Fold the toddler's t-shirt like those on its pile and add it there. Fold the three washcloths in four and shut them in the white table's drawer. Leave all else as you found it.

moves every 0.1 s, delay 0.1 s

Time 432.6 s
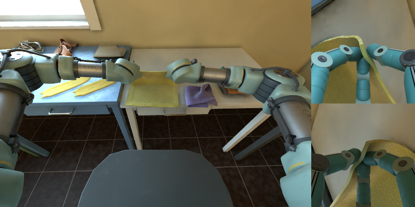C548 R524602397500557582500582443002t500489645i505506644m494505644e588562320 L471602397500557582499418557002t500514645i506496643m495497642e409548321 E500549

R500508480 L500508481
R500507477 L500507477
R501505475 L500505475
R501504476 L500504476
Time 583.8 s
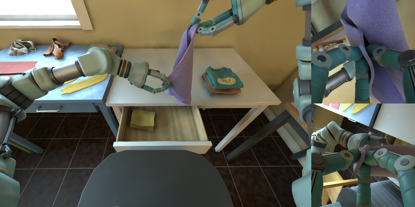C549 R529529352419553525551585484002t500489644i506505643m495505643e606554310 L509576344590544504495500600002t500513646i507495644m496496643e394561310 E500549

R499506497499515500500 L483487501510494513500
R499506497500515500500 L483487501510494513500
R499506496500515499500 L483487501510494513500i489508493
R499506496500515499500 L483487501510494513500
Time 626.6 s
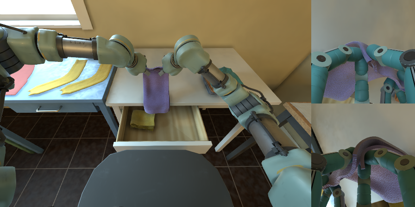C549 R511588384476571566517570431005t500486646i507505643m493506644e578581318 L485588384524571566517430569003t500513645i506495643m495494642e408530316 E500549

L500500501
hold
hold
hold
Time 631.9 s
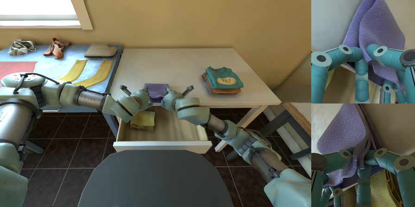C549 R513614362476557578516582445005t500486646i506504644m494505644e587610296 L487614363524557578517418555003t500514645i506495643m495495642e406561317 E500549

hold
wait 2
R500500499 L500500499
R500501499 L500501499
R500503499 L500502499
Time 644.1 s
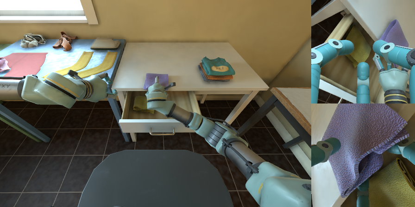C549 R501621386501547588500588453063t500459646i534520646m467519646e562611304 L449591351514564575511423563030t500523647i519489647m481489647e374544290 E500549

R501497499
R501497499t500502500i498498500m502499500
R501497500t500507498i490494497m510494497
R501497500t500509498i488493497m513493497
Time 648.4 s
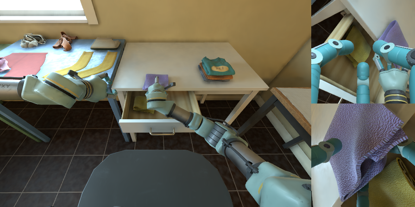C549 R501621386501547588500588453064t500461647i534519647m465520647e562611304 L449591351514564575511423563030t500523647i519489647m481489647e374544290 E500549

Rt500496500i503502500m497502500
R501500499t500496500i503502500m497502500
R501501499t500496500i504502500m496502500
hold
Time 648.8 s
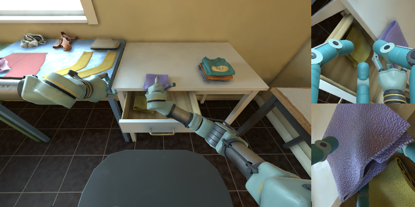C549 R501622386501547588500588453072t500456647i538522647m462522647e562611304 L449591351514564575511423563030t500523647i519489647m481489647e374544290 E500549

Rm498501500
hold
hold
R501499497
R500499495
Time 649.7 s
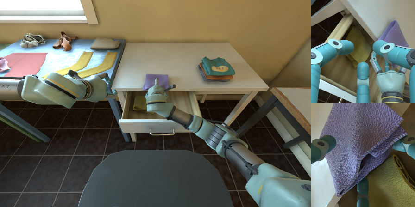C549 R501623383501547588500588453078t500453647i540523647m460523647e562612303 L449591351514564575511423563030t500523647i519489647m481489647e374544290 E500549

R500499487
R500499488
R500499490
R500499493
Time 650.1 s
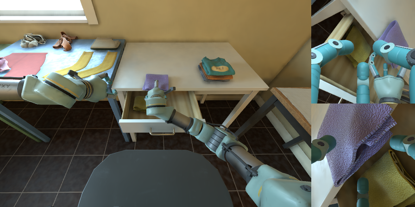C549 R500623380501547588500588453078t500453647i540523647m460523647e562614301 L449591351514564575511423563030t500523647i519489647m481489647e374544290 E500549

R500498495
hold
hold
R501499499
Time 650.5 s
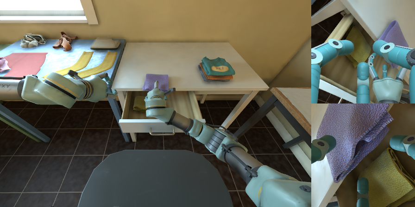C549 R500623378501547588500588453078t500453647i540523647m460523647e562615300 L449591351514564575511423563030t500523647i519489647m481489647e374544290 E500549

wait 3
R501500500t500498500i502501500m498501500
R501501500
R501502502t500498500
R501502503i501501500
R501501506
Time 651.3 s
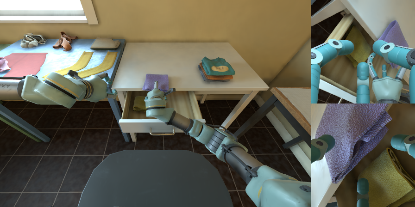C549 R500624379501547588500588453081t500452647i542524647m458524647e562615300 L449591351514564575511423563030t500523647i519489647m481489647e374544290 E500549

R501500508
R501499510
R500498510
R500498509
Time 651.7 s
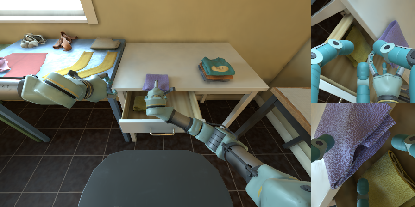C549 R500625381501547588500588453082t500451647i542524647m458524647e562614301 L449591351514564575511423563030t500523647i519489647m481489647e374544290 E500549

R501498508
R501498506
R501498505
hold
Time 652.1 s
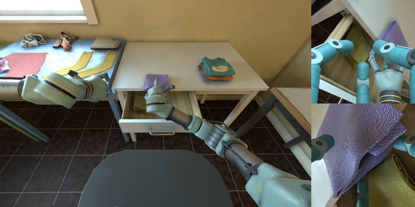C549 R500624385501547588500588453082t500451647i542524647m458524647e562612303 L449591351514564575511423563030t500523647i519489647m481489647e374544290 E500549

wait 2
R501498499m501500500
R501497499t500504500i495497500m506497500
R501496499t500503500i497498500m503498500
R501496499t500504500i496498500m504498500
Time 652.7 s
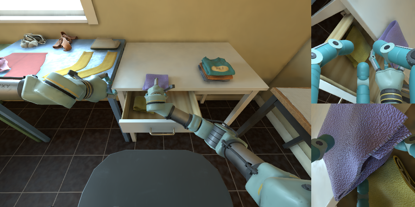C549 R500624385501547588500588453080t500452647i542524647m459524647e562612303 L449591351514564575511423563030t500523647i519489647m481489647e374544290 E500549

R501496499t500509499i489494498m510494498
R501496499t500505500i496497500m504498500
R501496499t500501500i499500500m501500500
R500496499t500504500i496497500m505497500
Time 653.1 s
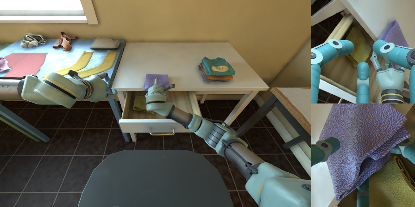C549 R500623385501547588500588453062t500460646i533519646m467519646e562612303 L449591351514564575511423563030t500523647i519489647m481489647e374544290 E500549

R500496499t500503500i498499500m502499500
R500495499i495497499m504497499
R501495499t500509498i489494497m510494497
Rt500505500i496498500m503498500
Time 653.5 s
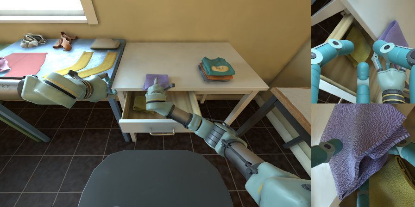C549 R500622385501547588500588453058t500462646i532518646m469518646e561611303 L449591351514564575511423563030t500523647i519489647m481489647e374544290 E500549

R501496500m501499501
R501496500t500501501i499499501m501500501
R501495500t500502501i499499501m501500501
Rt500503499i496498499m504498499
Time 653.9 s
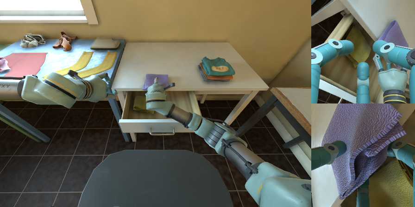C549 R500622386500547588500588453048t500468646i527516646m473516646e561611304 L449591351514564575511423563030t500523647i519489647m481489647e374544290 E500549

R501495499t500509498i490494497m510494497
R501496499t500515495i483490493m517490493
R501495499t500514495i483490492m517490492
R501496499t500511496i487492494m513492494
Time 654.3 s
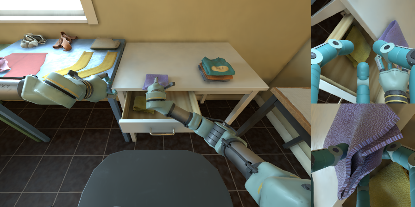C549 R500620386501547588500588453028t500476645i518511644m482511643e561611304 L449591351514564575511423563030t500523647i519489647m481489647e374544290 E500549

R501496499t500508498i491494497m509495497
R501496499t500508498
R501496499t500509498i492495497m507495498
R501496499t500510497i491494496m508494497
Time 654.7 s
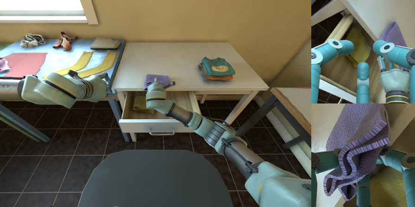C549 R500620386501547588500588453012t500482644i511507642m491507641e561611304 L449591351514564575511423563030t500523647i519489647m481489647e374544290 E500549

Rt500511496i490494495m508494496
Rt500511495i490493495m509493495
Rt500511495m508494495
Rt500512495i489493494m509493494
hold
hold
Ri489492494m510493494
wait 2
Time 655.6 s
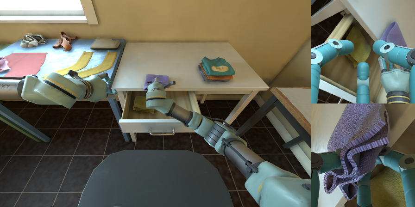C549 R500619386501547589500589453010t500483645i510507643m492507642e561610304 L449591351514564575511423563030t500523647i519489647m481489647e374544290 E500549

Rt500513494m510492494
Ri488492493
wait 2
R501498497499500500500
R502497494
R504496490498500500500
R505495487
R507494484498500500500
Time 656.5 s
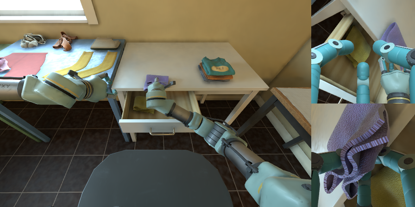C549 R501619384500548588500588452010t500483645i509507643m492507643e561611304 L449591351514564575511423563030t500523647i519489647m481489647e374544290 E500549

R507493481497500501500
R508493480497500500500
R508494480497500500500
R509496481496500500500
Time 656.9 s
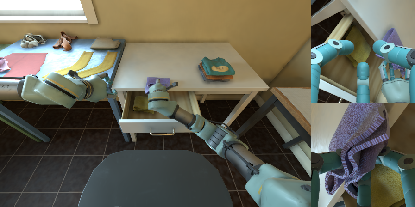C549 R503617379500550586500586450010t500483645i509507643m492507643e562613302 L449591351514564575511423563030t500523647i519489647m481489647e374544290 E500549

R510497482496501500500
R512498483495501500500
R513499482494500500500
R515498483494500500500
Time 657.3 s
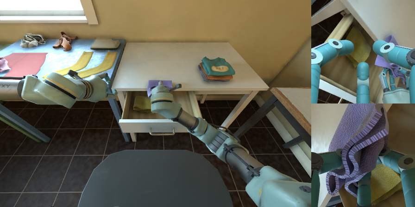C549 R506616372501554584500584446010t500483645i509507643m492507643e563616299 L449591351514564575511423563030t500523647i519489647m481489647e374544290 E500549

R516499483494500500500
R517499483494500500500
R518499484494500500500
R518499485494500500500
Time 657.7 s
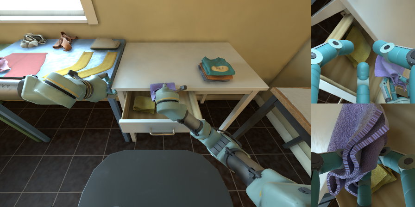C549 R511617367500560580500580440010t500483645i509507643m492507643e565619296 L449591351514564575511423563030t500523647i519489647m481489647e373544290 E500549

R519499487494501500500
R519500490494501500500
R519500493494500500500
R519499496495500500500m510491493
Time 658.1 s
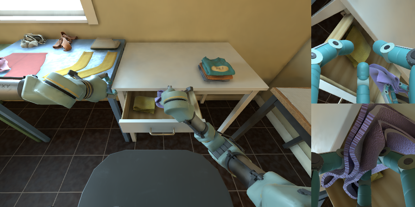C549 R517617362501566575500575434010t500483645i509507643m493507643e566621293 L449591351514564575511423563030t500523647i519489647m481489647e373544290 E500549

R519499498
R520500501
R521500504
R521500506
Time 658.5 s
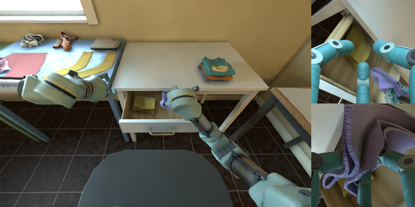C549 R523617362501569572500572431010t500484645i509507643m493507643e570621292 L449591351514564575511423563030t500523647i519489647m481489647e373544290 E500549

R521500507
R519500506
R517500506
R513499504
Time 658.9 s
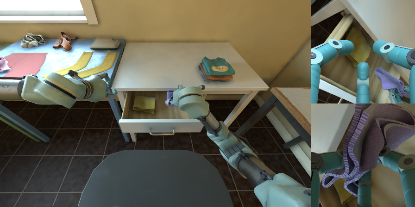C549 R530618364501569572500572431010t500484645i509507643m493507643e577620291 L449591351514564575511423563030t500523647i519489647m481489647e373544290 E500549

R510499503
hold
R503499500
hold
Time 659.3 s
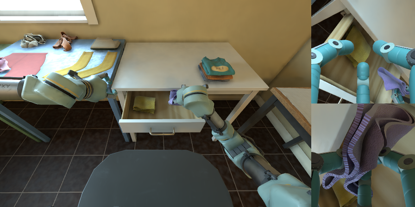C549 R534618366501569572500572431010t500484645i509507643m493507643e581618291 L449591351514564575511423563030t500523647i519489647m481489647e373544290 E500549

hold
hold
hold
hold
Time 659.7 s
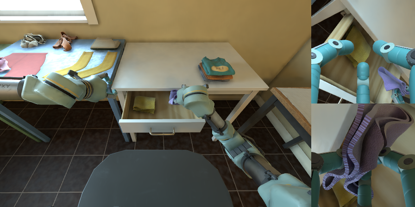C549 R534618366501569572500572431010t500484645i509507643m493507643e581618291 L449591351514564575511423563030t500523647i519489647m481489647e373544290 E500549

hold
hold
hold
hold
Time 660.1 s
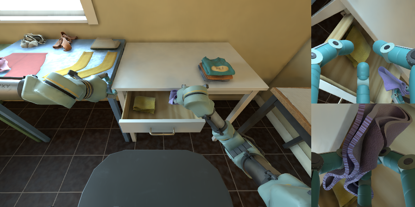C549 R534618366501569572500572431010t500484645i509507643m493507643e581618291 L449591351514564575511423563030t500523647i519489647m481489647e373544290 E500549

hold
hold
hold
hold
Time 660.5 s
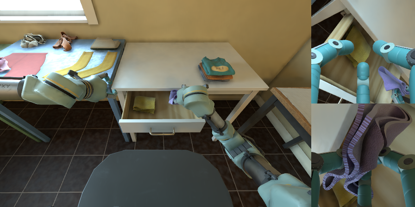C549 R534618366501569572500572431010t500484645i509507643m493507643e581618291 L449591351514564575511423563030t500523647i519489647m481489647e373544290 E500549

hold
hold
hold
hold
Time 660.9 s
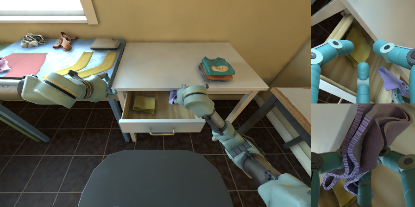C549 R534618366501569572500572431010t500484645i509507643m493507643e581618291 L449591351514564575511423563030t500523647i519489647m481489647e373544290 E500549

hold
R501499501
R501501504
R502502508
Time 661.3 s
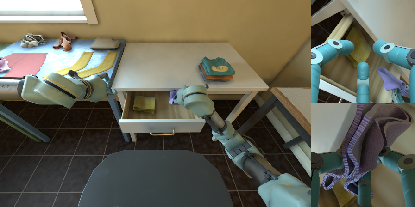C549 R534618366501569572500572431010t500484645i509507643m493507643e581618291 L449591351514564575511423563030t500523647i519489647m481489647e373544290 E500549

R502504511
R502505514
R502506514
R502508513499500500500
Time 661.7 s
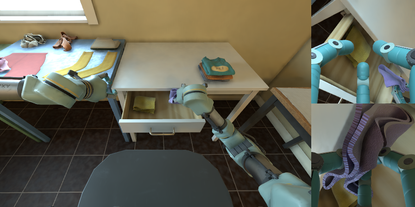C549 R534620369501569572500572431010t500484645i509507643m493507643e582617292 L449591351514564575511423563030t500523647i519489647m481489647e373544290 E500549

R502509510
R501511507499500501500
R501513505499500501500
R500514503498500500500
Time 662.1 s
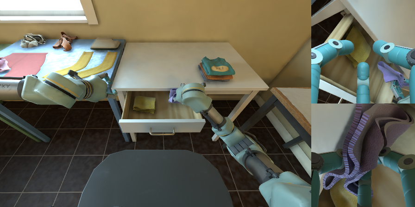C549 R535624374501570571500571430010t500484645i509507643m493507643e582616293 L449591351514564575511423563030t500523647i519489647m481489647e373544290 E500549

R500515502498500500500
R500514501497500500500
R500514499496500500500e497504498
R501514497496500500500
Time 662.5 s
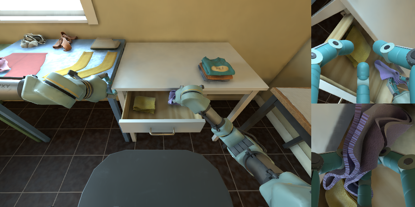C549 R534629375500572570500570428010t500484645i509507643m493507643e583616292 L449591351514564575511423563030t500523647i519489647m481489647e373544290 E500549

R500514494495500500500
R501513492495500500500
R500513491494500500500
R500513491494500500500
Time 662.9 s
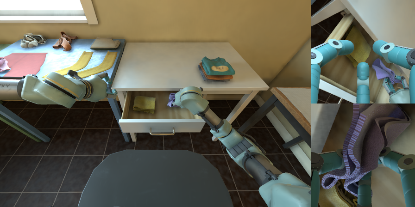C549 R534634374501575566500566425010t500484645i509507643m493507643e582618291 L449591351514564575511423563030t500523647i519489647m481489647e373544290 E500549

R500513491494500500500
R501512492495500501500
R501513493496500501500
R501513494496500500500
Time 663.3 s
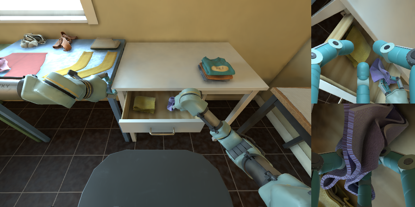C549 R534639371500580560500560420010t500484645i509508643m493508643e582619290 L449591351514564575511423563030t500523647i519489647m481489647e373544290 E500549

R500512494497500500500
R500510495497500500500
R501508497
R501506501501500500500
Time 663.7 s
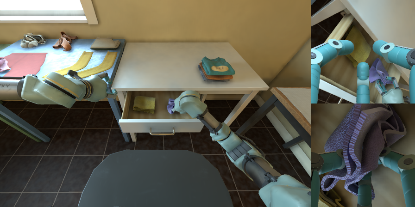C549 R534644369500582557500557418010t500484645i509508644m493508643e582620289 L449591351514564575511423563030t500523647i519489647m481489647e373544290 E500549

R501504504504500500500
R500503508506500500500
R501502509506500500500
R501502510506500500500
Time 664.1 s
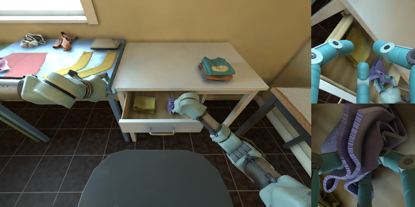C549 R534646370500580560500560420010t500484645i509508644m493508643e582620288 L449591351514564575511423563030t500523647i519489647m481489647e373544290 E500549

R501501509505500500500
R500501507504500500500
R500500505503500500500
hold
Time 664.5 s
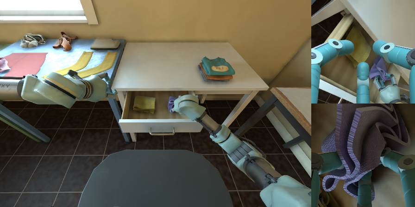C549 R534647374500577564500564423010t500484645i509508643m493508643e583620288 L449591351514564575511423563030t500523647i519489647m481489647e373544290 E500549

hold
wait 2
Rt500508497i494494496m505494496
Rt500499500i503500501m495500501
Rt500494501i510504503m488503503
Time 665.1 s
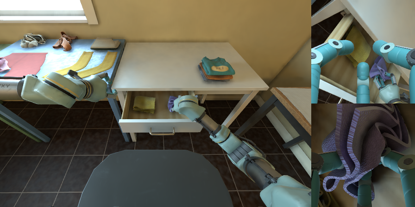C549 R534647375500576566500566424011t500483645i509508644m492508643e583620288 L449591351514564575511423563030t500523647i519489647m481489647e373544290 E500549

Rt500494501i511504503m487504503
Rt500495501i511504503m488504503
Rt500495501i511504502m489504502
Ri510504501m494503501
